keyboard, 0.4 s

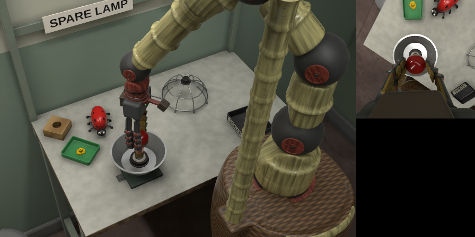R -76 1067 907, 1 100 0, 32 0 95, 58. Camera 1241, 3 74 68, 100 -4 0

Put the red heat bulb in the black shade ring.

> f9 x3
